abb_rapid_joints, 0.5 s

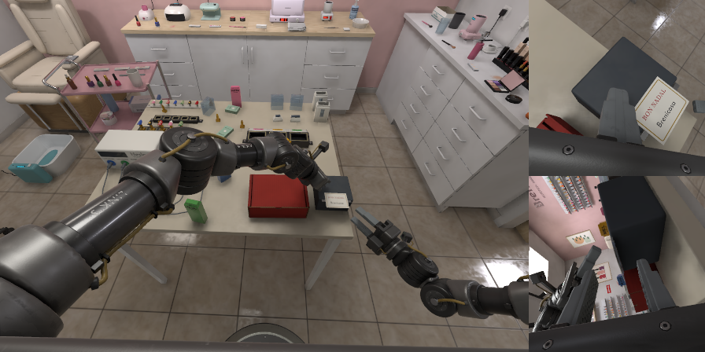R joints 33 51 -107 83 59 10 -24, 503 -297 79, 82 56 -7, -9 0 -100, 46. L joints 74 -12 -111 50 -24 -2 -90, 620 -198 121, 30 -60 -74, -89 -45 0, 0. Torso joints 891. Base. Camera 126 1 742, 63 1 -78, 2 -100 0
T_ROB_R: MoveAbsJ [33.1,51.3,-106.8,83.3,58.7,10.3,-24.1], vmax, fine, tool0;
T_ROB_R: g_MoveTo 45.5;
T_ROB_L: MoveAbsJ [74.1,-12.0,-111.2,50.0,-24.5,-1.6,-89.5], vmax, fine, tool0;
T_ROB_L: g_MoveTo 0.0;
Set_torso [891.2];
Set_base [0.0,0.0,0.0];

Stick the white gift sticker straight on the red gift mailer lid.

T_ROB_R: MoveAbsJ [33.7,50.0,-106.2,82.2,57.6,9.9,-23.8], vmax, fine, tool0;
T_ROB_R: g_MoveTo 40.5;
T_ROB_L: MoveAbsJ [72.8,-12.7,-111.8,47.6,-23.6,-0.7,-90.4], vmax, fine, tool0;
T_ROB_L: g_MoveTo 0.3;
